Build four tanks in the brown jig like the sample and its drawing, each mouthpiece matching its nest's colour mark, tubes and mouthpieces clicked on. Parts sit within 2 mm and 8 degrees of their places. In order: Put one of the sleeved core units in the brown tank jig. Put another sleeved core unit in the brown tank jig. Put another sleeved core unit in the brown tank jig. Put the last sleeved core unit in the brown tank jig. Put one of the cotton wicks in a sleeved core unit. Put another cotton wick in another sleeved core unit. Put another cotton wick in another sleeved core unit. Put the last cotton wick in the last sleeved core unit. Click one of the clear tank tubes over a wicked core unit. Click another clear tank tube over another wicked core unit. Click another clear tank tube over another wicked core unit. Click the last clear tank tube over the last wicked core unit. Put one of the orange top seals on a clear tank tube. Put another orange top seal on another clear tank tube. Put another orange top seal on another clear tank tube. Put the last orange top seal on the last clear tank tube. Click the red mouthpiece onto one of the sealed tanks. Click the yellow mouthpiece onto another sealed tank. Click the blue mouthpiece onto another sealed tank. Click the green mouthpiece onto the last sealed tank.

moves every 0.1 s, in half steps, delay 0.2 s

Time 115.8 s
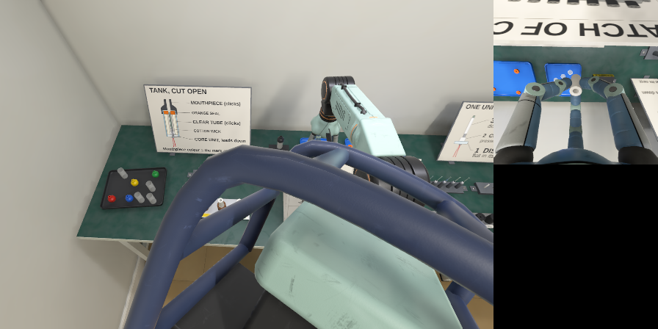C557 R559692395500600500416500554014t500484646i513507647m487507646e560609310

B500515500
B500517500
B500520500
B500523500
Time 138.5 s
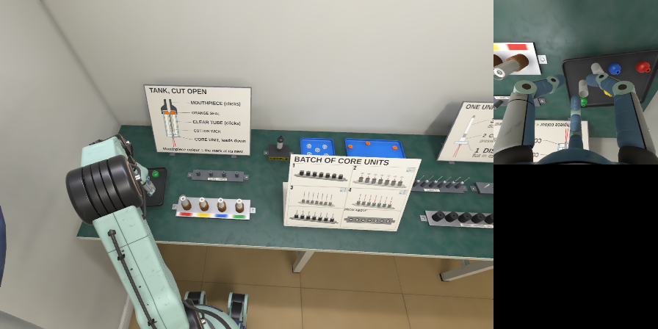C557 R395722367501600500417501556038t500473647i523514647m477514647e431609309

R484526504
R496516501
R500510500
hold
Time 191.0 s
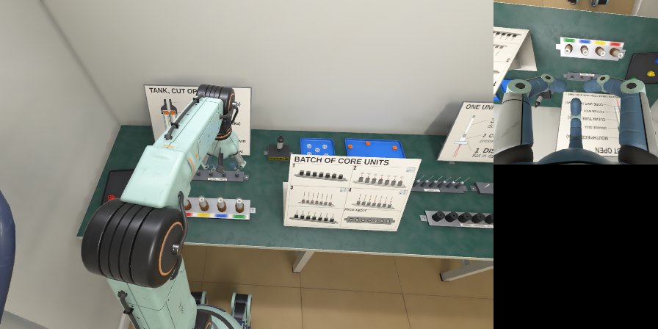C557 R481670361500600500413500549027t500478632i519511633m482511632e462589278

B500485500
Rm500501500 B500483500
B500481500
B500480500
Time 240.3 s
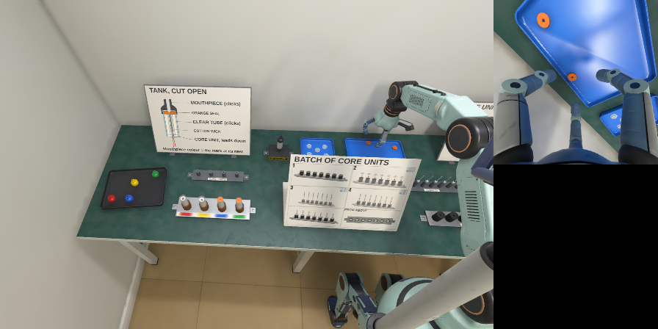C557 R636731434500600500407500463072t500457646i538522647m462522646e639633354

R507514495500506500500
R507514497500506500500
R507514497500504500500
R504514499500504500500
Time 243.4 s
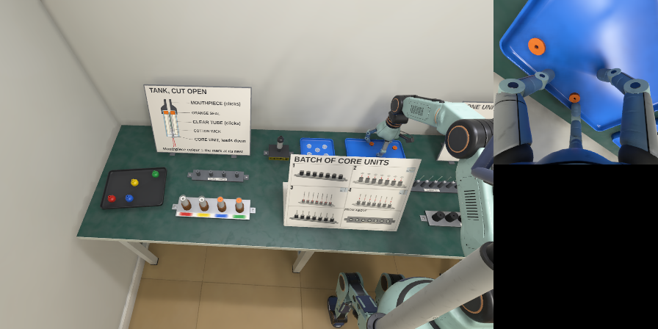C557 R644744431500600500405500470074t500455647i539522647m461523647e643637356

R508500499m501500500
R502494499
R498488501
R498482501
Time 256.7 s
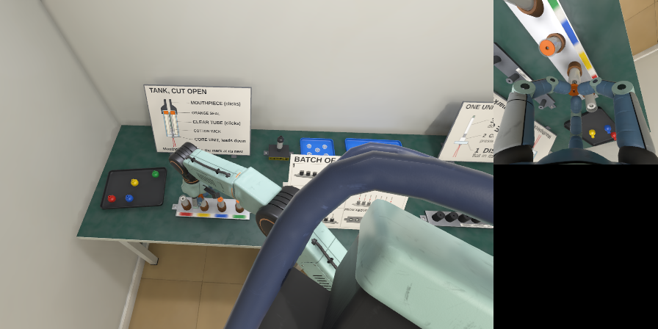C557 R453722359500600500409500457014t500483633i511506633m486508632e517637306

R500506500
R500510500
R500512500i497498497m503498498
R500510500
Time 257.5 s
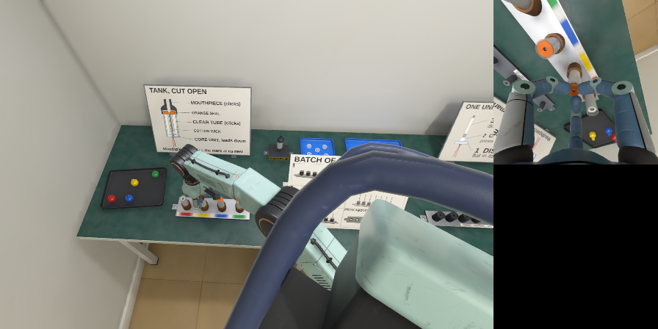C557 R453725359500600500409500457014t500483633i511506633m486508632e517638306

R500504500
R500504500
hold
hold
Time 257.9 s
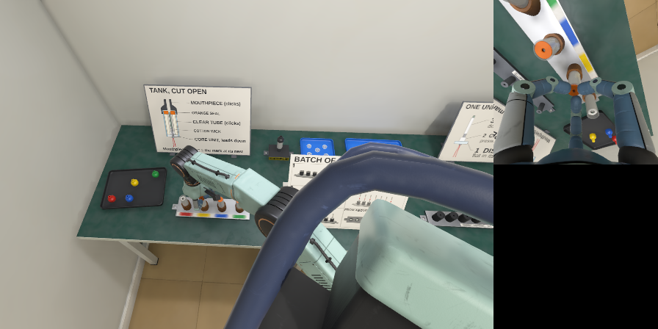C557 R453726359500600500409500457014t500483633i511506633m486508632e517639306

Rt500502499m502498499
Rt500501500i499499500m501499500
Rt500499500i501501500m499501500
Rt500496500i503502500m497502500
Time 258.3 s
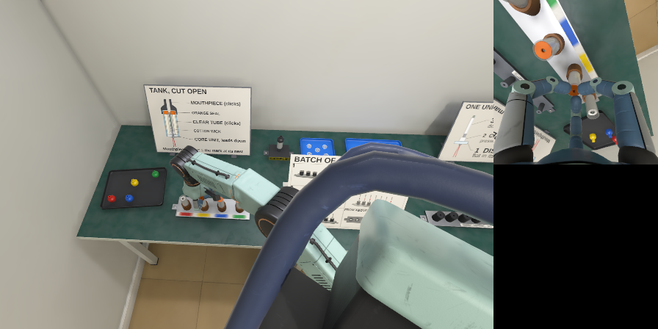C557 R453726359500600500409500457014t500483633i511506633m486508632e517639306

Rt500494500i505503500m495503500
Rm497502500
Rt500499500
Ri503501501
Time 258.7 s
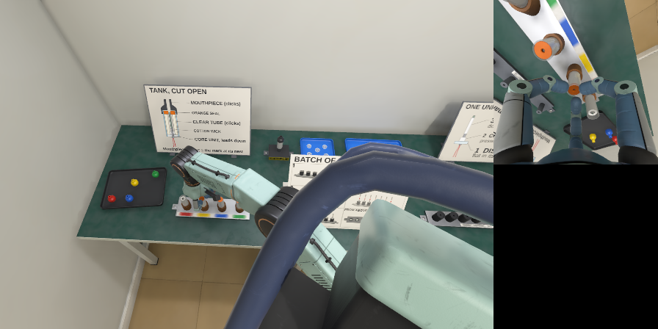C557 R453726359500600500409500457023t500478633i514508632m483511632e517639306

R500496500
R501480502500498500500i502501501
R505460502i503502500
R522438507500498500500
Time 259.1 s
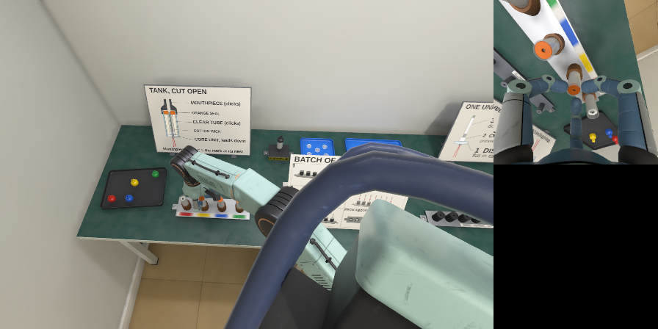C557 R453725359500600500410500457024t500479633i517509633m483511632e517638306

R538426511500496500500m499500500
R556426517500494500500i500501500
R568432521
R576438525499496498500
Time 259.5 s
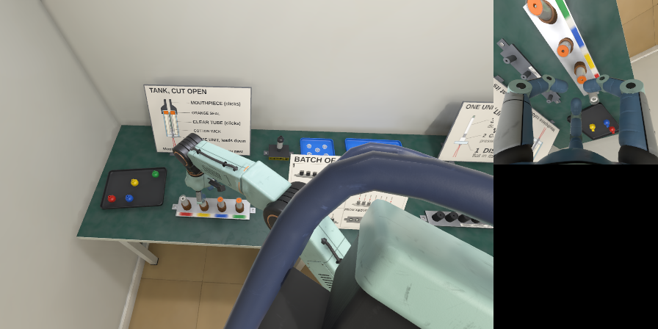C557 R461710362499600500411500454027t500479633i519511633m482511632e524628305

R578444524499494498500
R582448525500494500500
R585452526500496500500
R585456528499496498500
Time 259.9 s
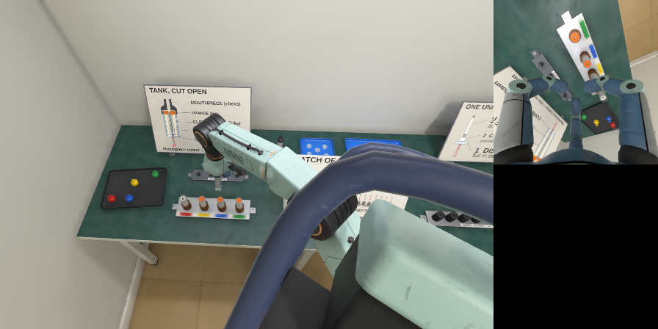C557 R478697367499600500413500451027t500479633i518511633m482511632e536617304

R585458528499496498500
R588460529499496498500
R590462528499494498500
R588466529
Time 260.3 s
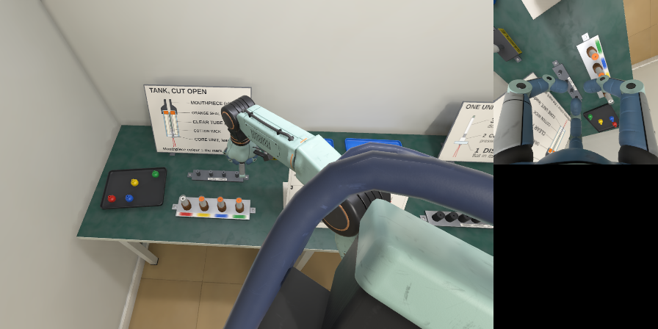C557 R497687374500600500414500448027t500479633i518511633m482511632e546611303

R588466529500496500500
R590466528500494500500
R592468527
R588470529499496498500
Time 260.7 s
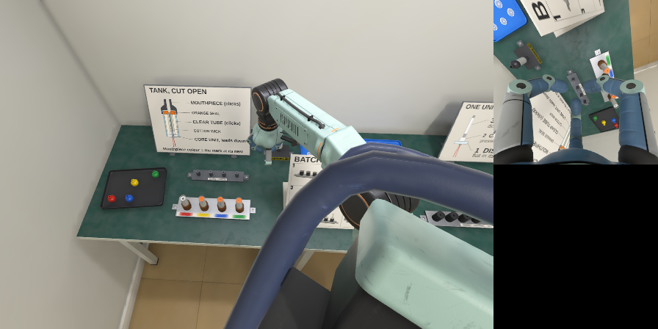C557 R517680380499600500417499445027t500479633i518511633m482511632e555607302

R581474527499496498500
R565480520499496498500
R546486515
R523494509
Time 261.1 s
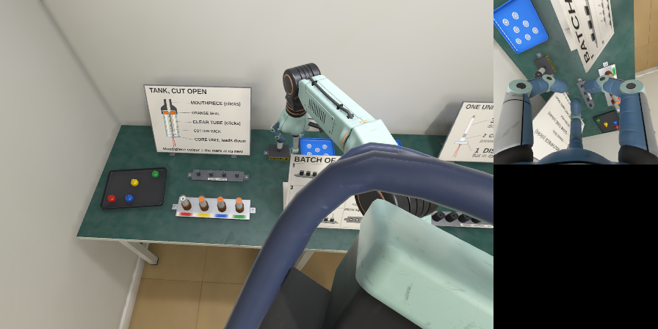C557 R534674385500600500418500442027t500479633i518511633m482511632e562606303

hold
R500500500
hold
hold
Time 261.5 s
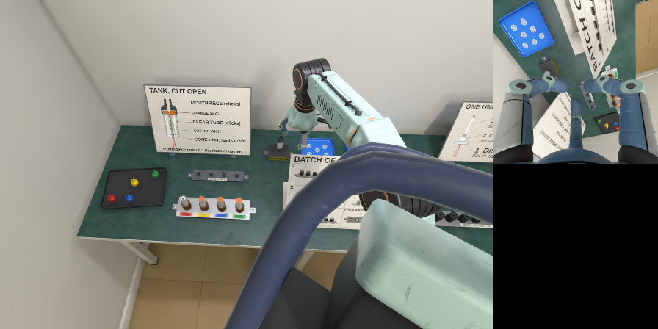C557 R538673386500600500418500442027t500479633i518511633m482511632e563606304

B500498500
B500494500
B500489500
B500484500
B500479500
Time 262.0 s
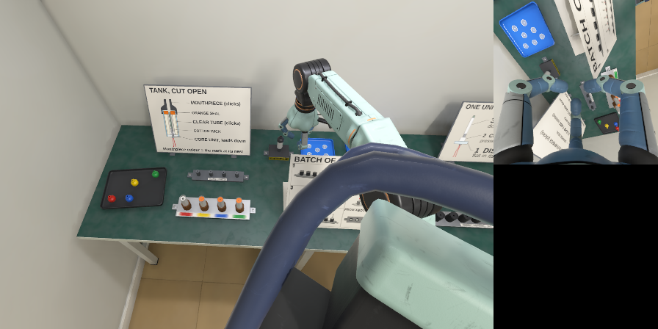C557 R539673386500600500418500442027t500479633i518511633m482511632e565606304

B500476500
B500472500
B501469500
B501467500
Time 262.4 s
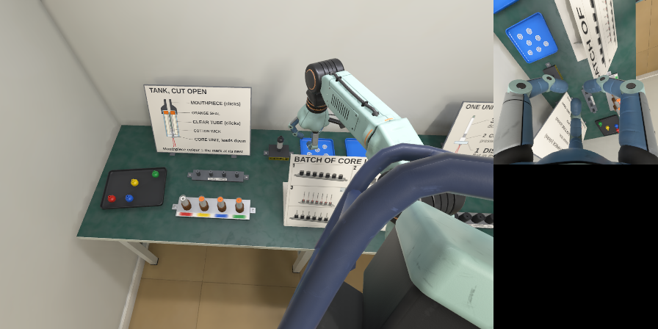C557 R549673386500600500418500442027t500479633i518511633m482511632e576606303

B500466500
B500464500
B500463500
B500463500
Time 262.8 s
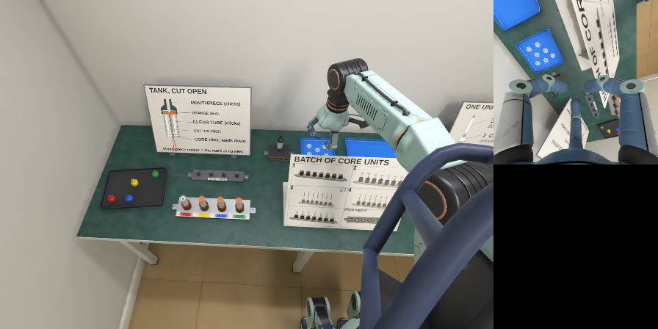C557 R563673386500600500418500442027t500479633i518511633m482511632e591606303

B500464500
B501466501
B501467501
B500469500
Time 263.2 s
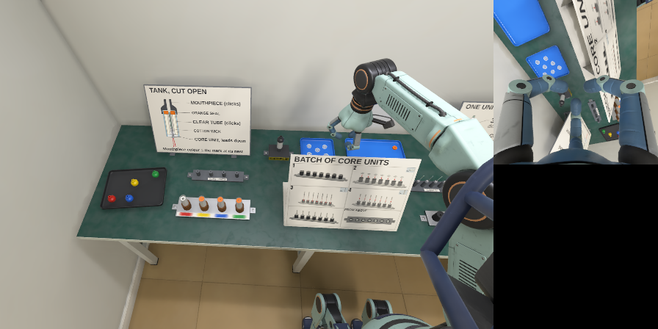C557 R580673385500600500418500442027t500479633i518511633m482511632e607606302

B500471500
B500475500
B500479500
B500483500
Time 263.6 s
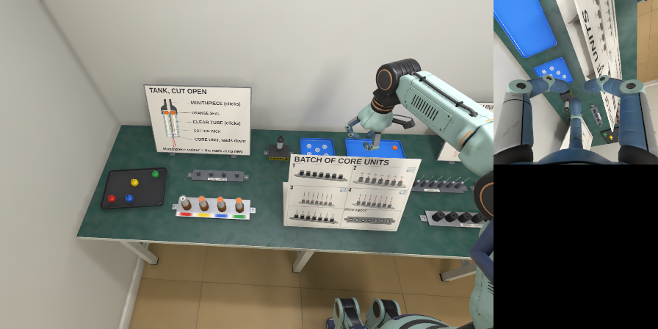C557 R593673385500600500419500442027t500479633i518511633m482511632e619606302

B500487500
B500492500
B501497500
B508499500
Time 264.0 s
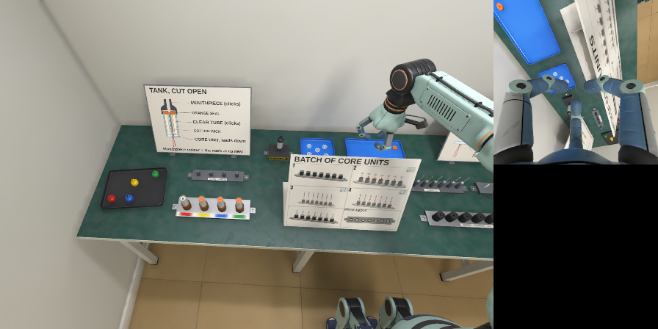C557 R600673385500600500418500442027t500479633i518511633m482511632e625606302

B522499500
B538499500
B548498500
B550498500
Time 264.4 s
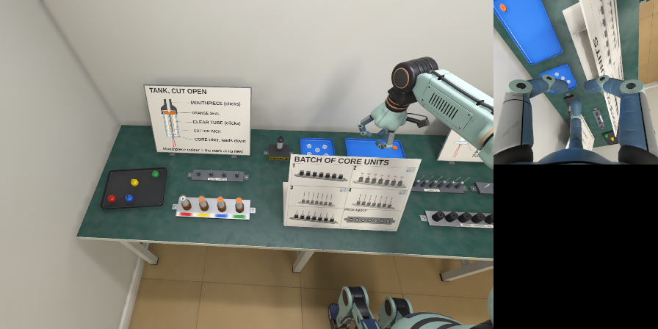C557 R600673390500600500419500442027t500479633i518511633m482511632e626606310

B544498500
B532499500
B516499500
hold
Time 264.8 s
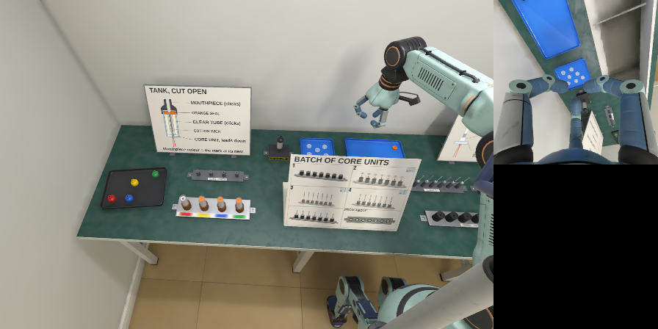C557 R602674412500600499418500442027t500479633i518511633m482511632e627606330

R499496492
hold
hold
hold
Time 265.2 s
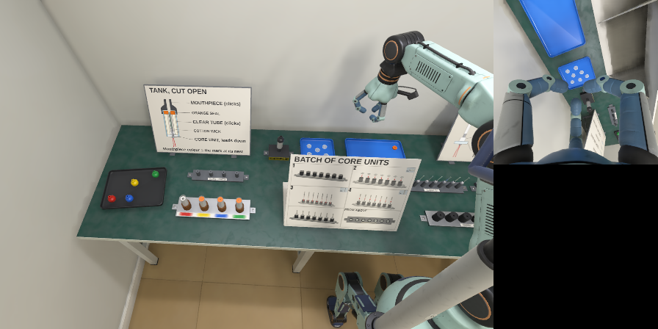C557 R602673413500600500419500442027t500479633i518511633m482511632e628606330

hold
hold
hold
R517512506
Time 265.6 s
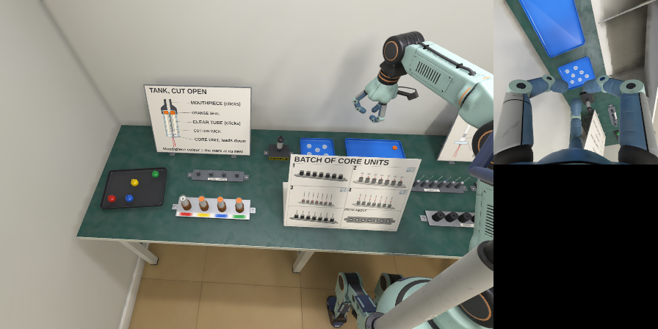C557 R602673413500600500419500442027t500479633i518511633m482511632e628606331

R538526511500498500500
R560540516
R572552522500498500500
R579560523500496500500
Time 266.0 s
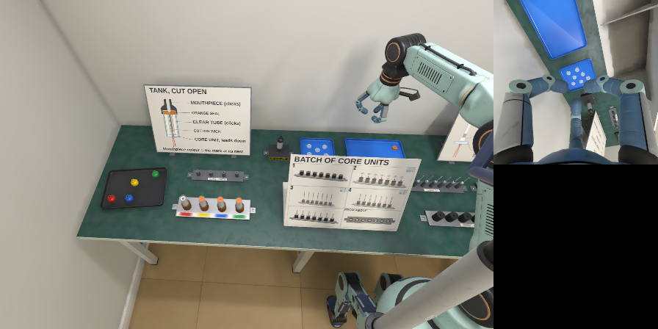C557 R608677415500600500419500441027t500479633i518511633m482511632e630607332

R580562525
R579562523500498500500
R579566521500496500500
R577568522502496499500
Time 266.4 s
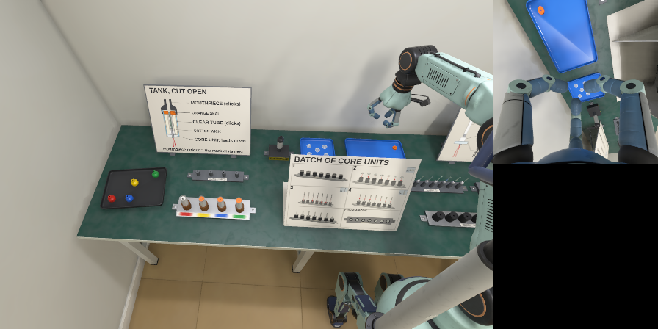C557 R625690420500600499420499440027t500479633i518511633m482511632e636611337

R573570524
R571574522502498499500
R568576521502496499500
R565580518
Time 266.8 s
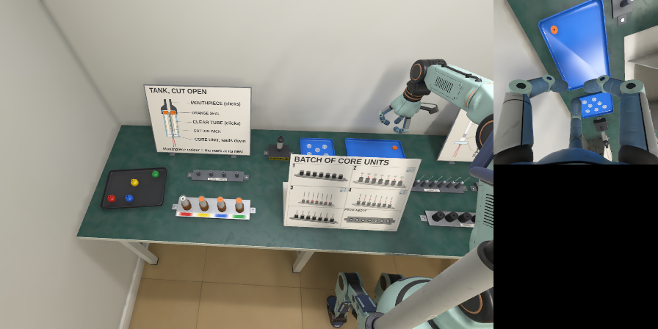C557 R642706425500600499422499438027t500479633i518511633m482511632e642618344

R560582518500496500500
R553588516
R544590513502498499500
R528578506502498499500
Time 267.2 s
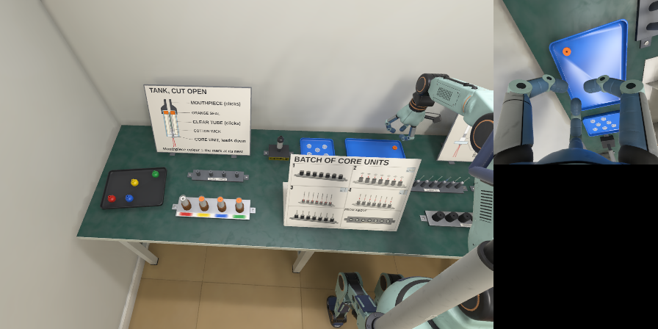C557 R655723430499600499423499436027t500479633i518511633m482511632e648628352

R514564503502498499500
R507544502
R503526501
R500512500
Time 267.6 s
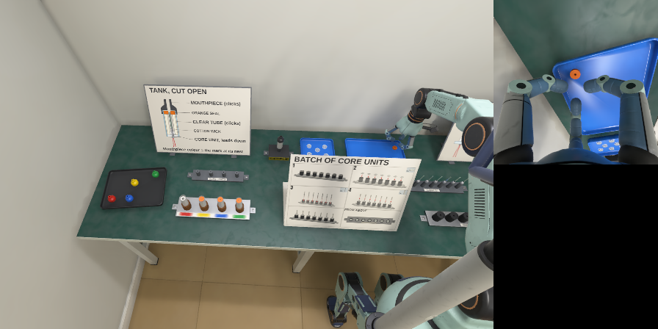C557 R661740431500600500424499435027t500479633i518511633m482511632e651636356

R500506500
hold
R500502500
hold
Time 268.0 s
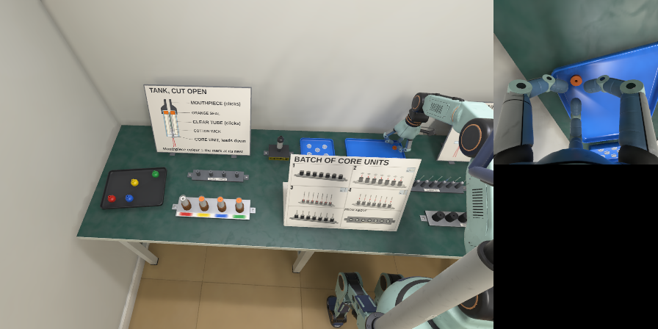C557 R661742431500600500424500435027t500479633i518511633m482511632e651637356

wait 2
R498502501
R498508501
R499514498
R500516500
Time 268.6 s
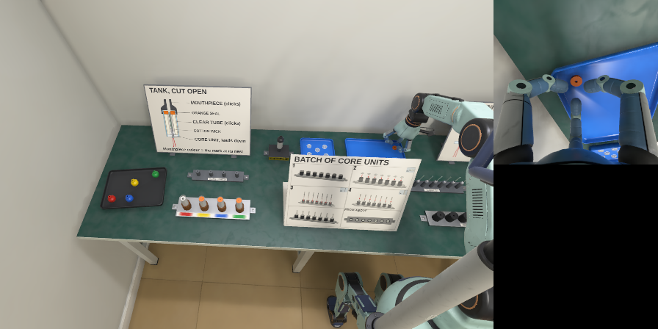C557 R661743431500600500424500435027t500479633i518511633m482511632e651638357

R500516500
R500514500
R500510500
R500508500
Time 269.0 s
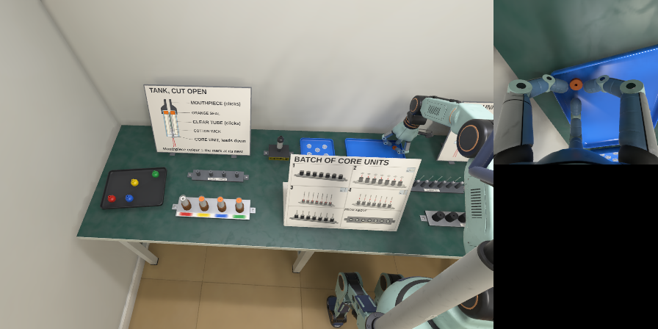C557 R661746431500600500424500435027t500479633i518511633m482511632e651639357

hold
hold
Rt500505501i496497500m504497501
hold
